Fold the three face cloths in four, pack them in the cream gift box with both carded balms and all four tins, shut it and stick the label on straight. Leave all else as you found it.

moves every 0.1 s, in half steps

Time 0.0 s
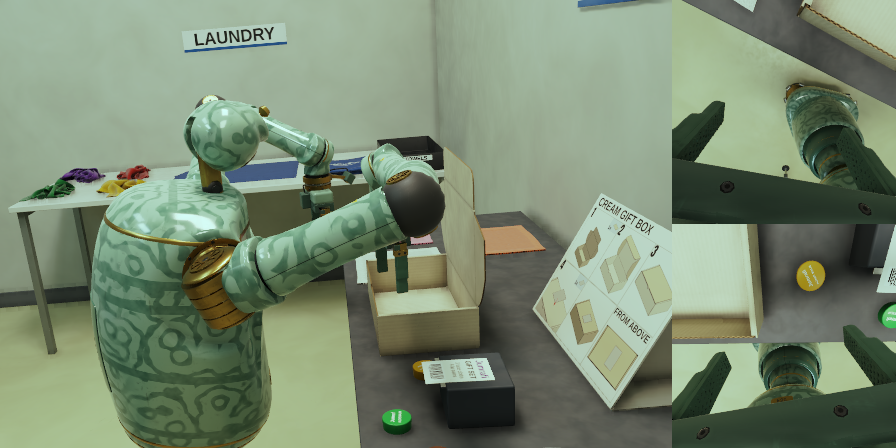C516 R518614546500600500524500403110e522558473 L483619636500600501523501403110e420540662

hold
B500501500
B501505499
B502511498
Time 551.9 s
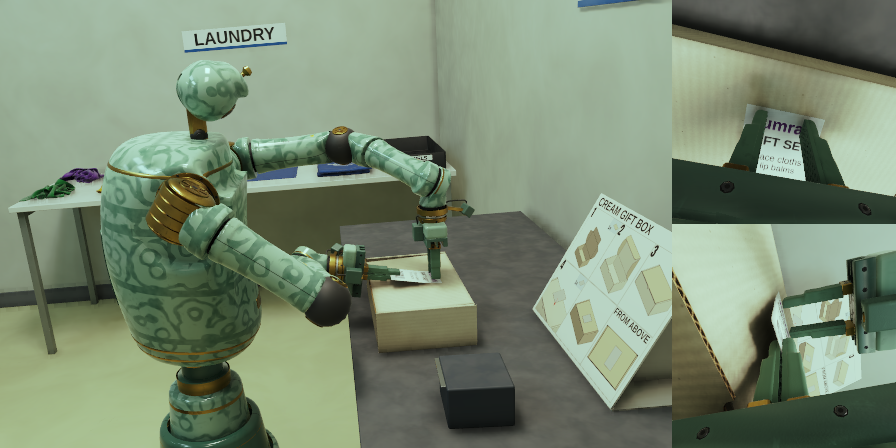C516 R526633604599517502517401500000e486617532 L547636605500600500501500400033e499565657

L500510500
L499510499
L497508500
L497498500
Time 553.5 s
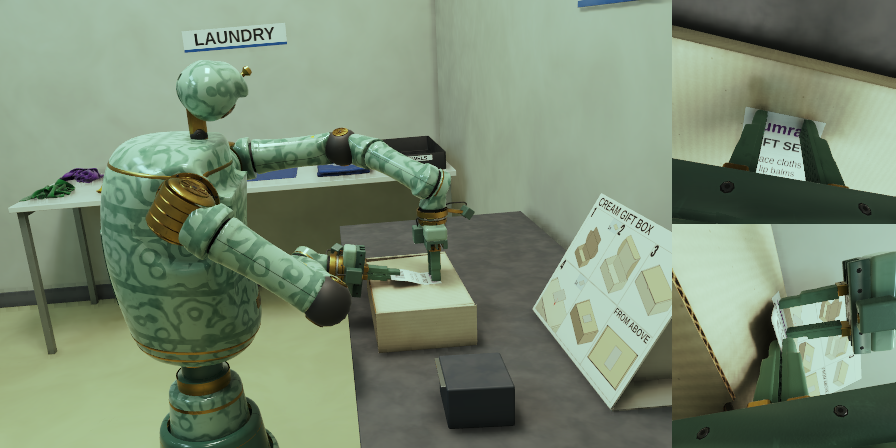C516 R526633604599517502517401500000e486617532 L547637605500600500501500400033e499566657

R499494499
R497494500
hold
hold
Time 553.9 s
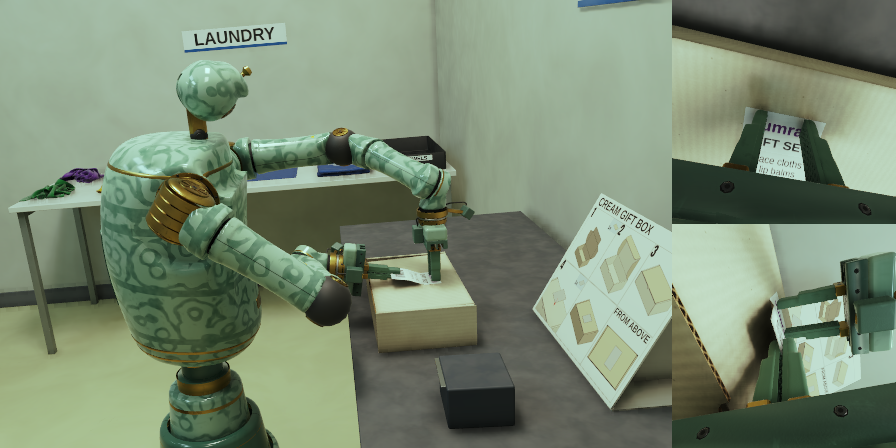C516 R526632604599517502517401500013e486617532 L547637605500600500501500400033e499566657

hold
hold
hold
R490498498
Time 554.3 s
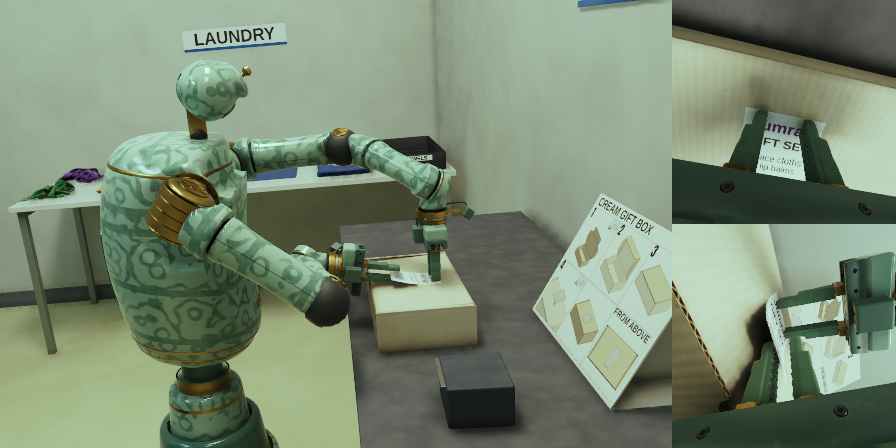C516 R526632604599517502517401500013e486617532 L546637605500600500501500400033e499566657

R480496499
R475496499501500501500
R475496499
R476496500
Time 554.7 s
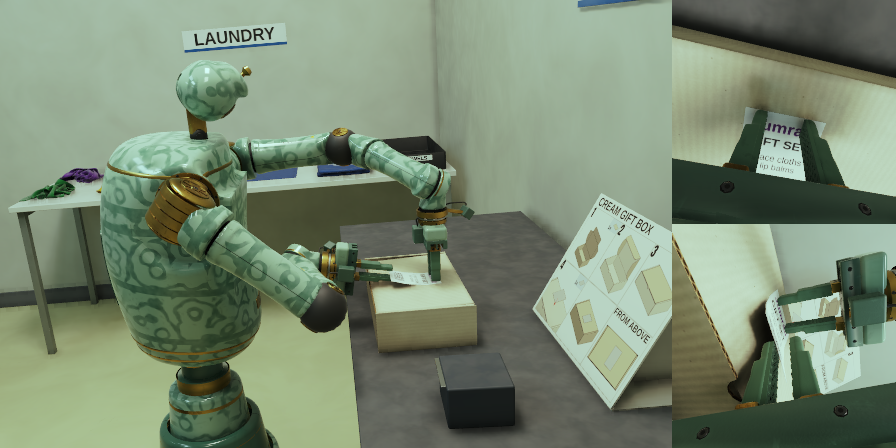C516 R521632604598518502518402500013e484620532 L546637605500600500501500400033e499566657

R482496501
R489498500
hold
R500500500
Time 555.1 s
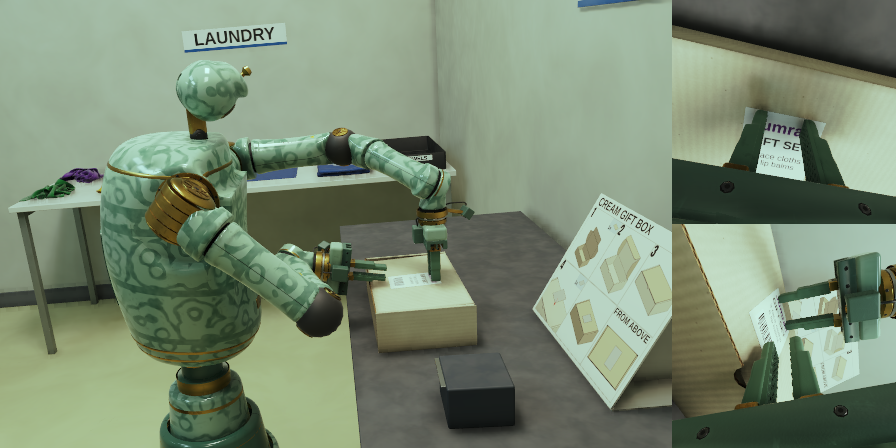C516 R519631604598518502518402500013e482622532 L546637605500600500501500400033e499566657

hold
hold
hold
R504484478500500500507
R510470455499500501514e512476454
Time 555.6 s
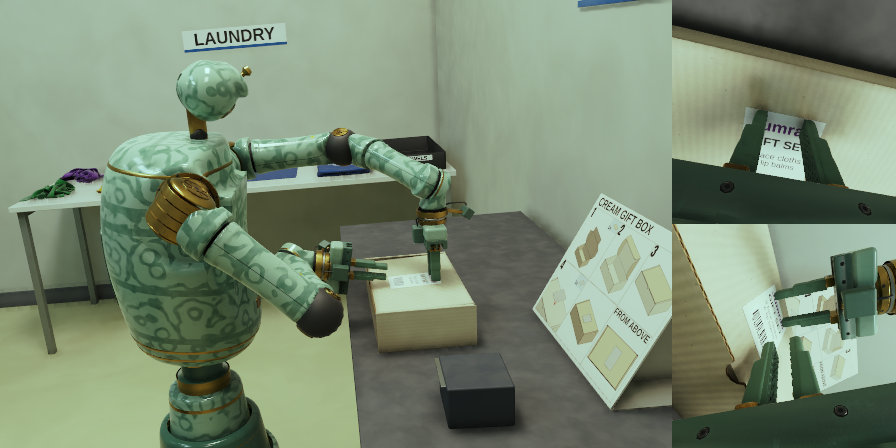C516 R519629601598518502518402500026e482622530 L546637605500600500501500400033e499566657

R512466442
R514472441499500501505
R515478437500500503500
R514484433500500503505e503462429
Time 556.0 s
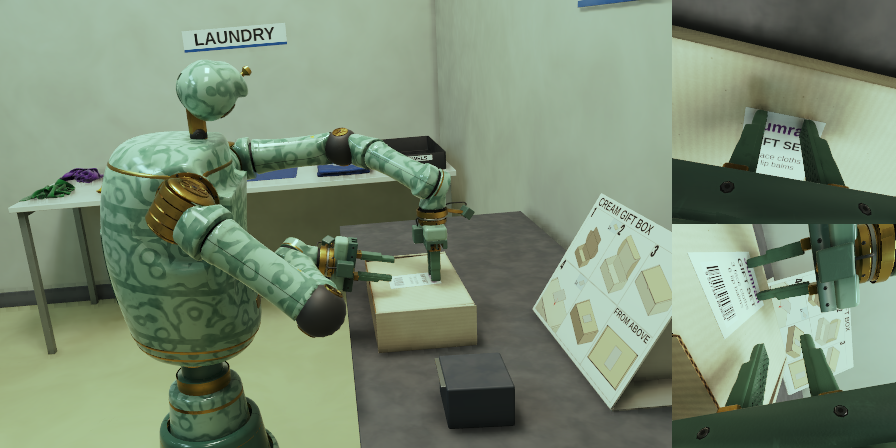C516 R522624588598520502520402501037e484615517 L546637605500600500501500400033e499566657

R516490428e499454425
R520492424500502503504e493448422
R522494417e486440417
R521496413500500503505
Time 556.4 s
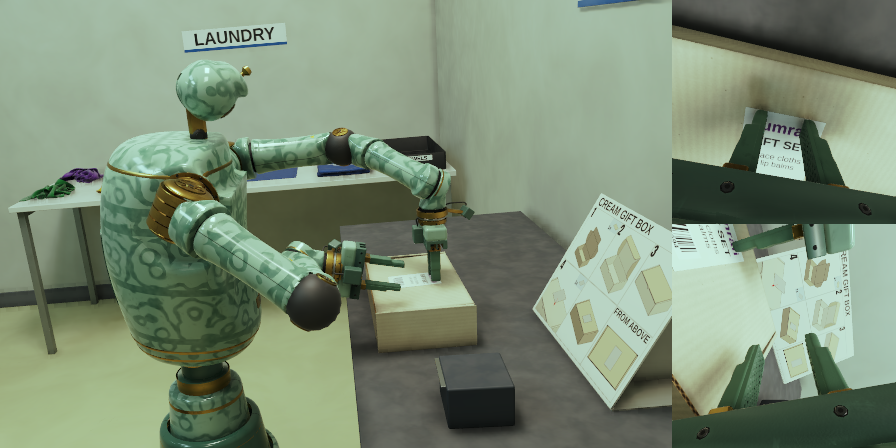C516 R526623571598521502521402501046e483604501 L546637605500600500501500400033e499566657

R519494409500500503500
R517494406500500506506
R513496401501502507500e441432415
R508494400502502509505e427432418
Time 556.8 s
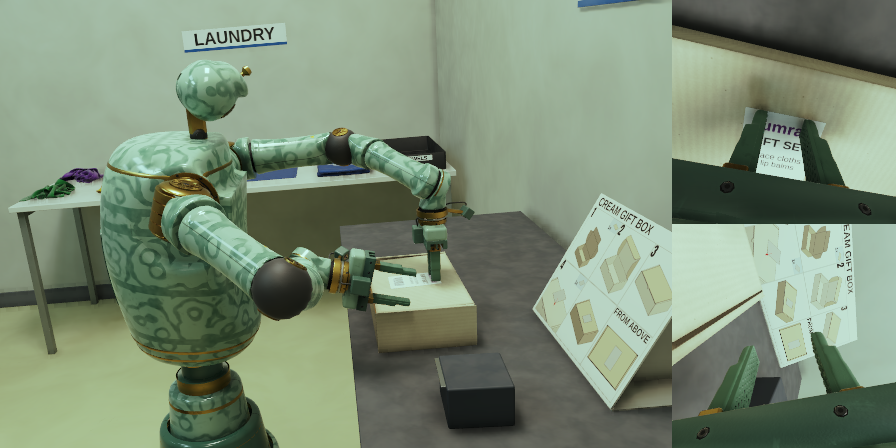C516 R529622551597525502525403500057e473590482 L546637605500600500501500400033e499566657

R504496393502502514500e407434420
R502496390505502520506e388442426
R499498390506504521500e381448436
R497496391506502521505
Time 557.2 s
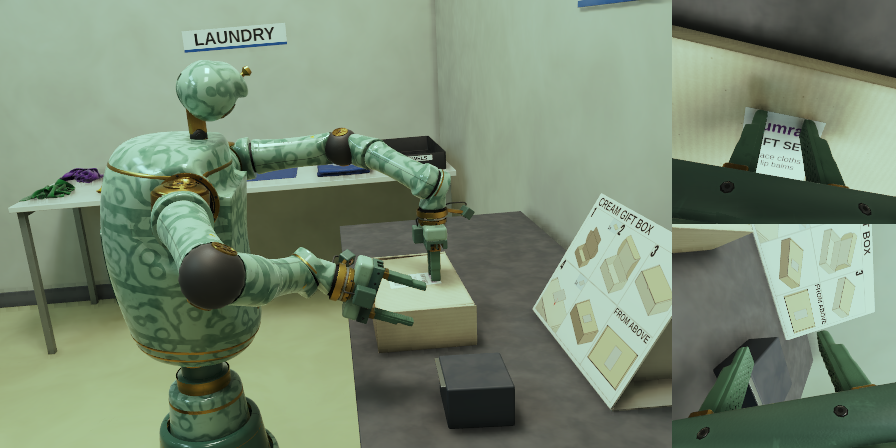C516 R529621527593538501538407497068e450577467 L546637605500600500501500400033e499566657

R497496397506502521500
R497496405506502521500
R495494415506504524500
R493494425506506524500
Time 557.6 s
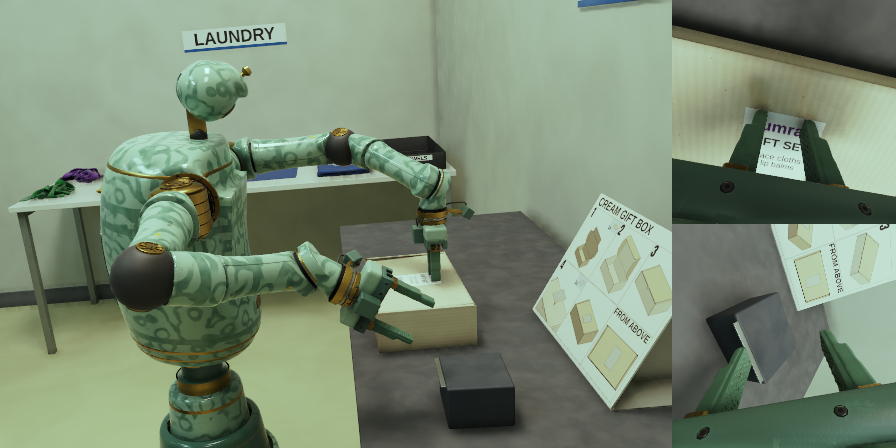C516 R528620507585552501552415491068e428574462 L546637605500600500501500400033e499566657

R487494433506506524500
R484494438506506524503
R481494444506506524500
R479496448505506523500
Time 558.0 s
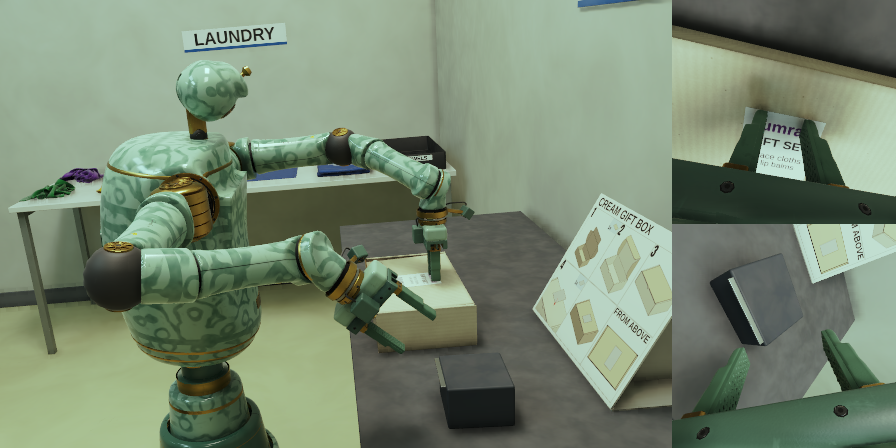C516 R525618494575566500565426485071e420573462 L546637605500600500501500400033e499566657

R476496454506506521500
R475494458506506521500
R475492464505504520500
R474492466503504519500
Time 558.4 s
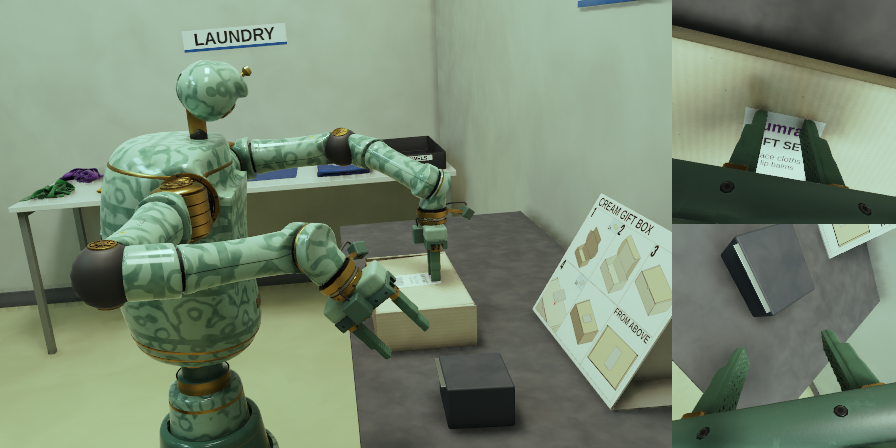C516 R520617485565576501574436480071e415572462 L546637605500600500501500400033e499566657

R474494472505504517500
R476494476505504517500
R485496484502504511500e496508498
R495498494501502504500e500508500
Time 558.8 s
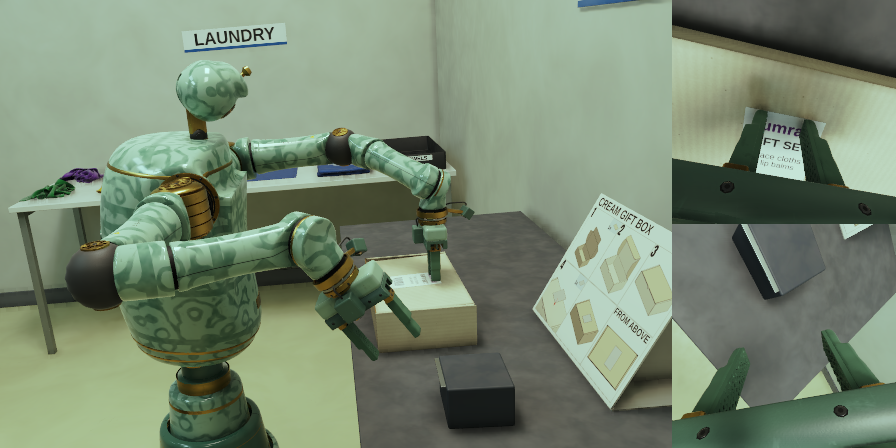C516 R516616481558582501579444476071e413572462 L546637605500600500501500400033e499566657

hold
hold
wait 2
R501500501
R503500500
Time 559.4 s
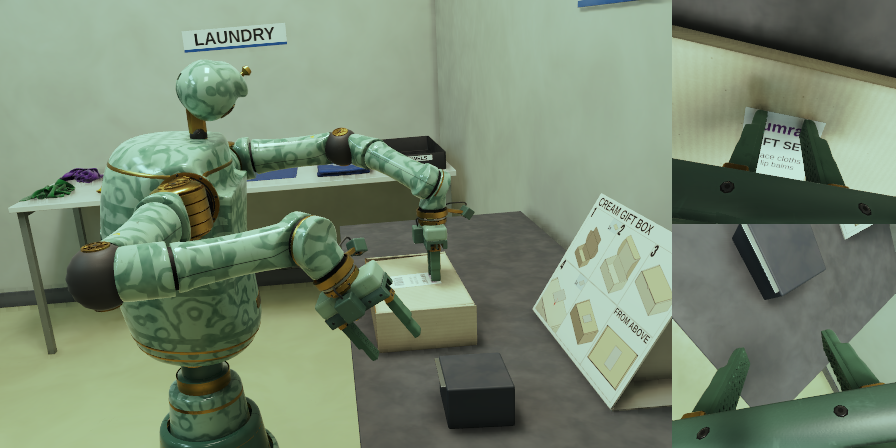C516 R516616481558582501580444476071e414573462 L546637605500600500501500400033e499566657

hold
R500500500
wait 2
L497500500
L493496501499498501500
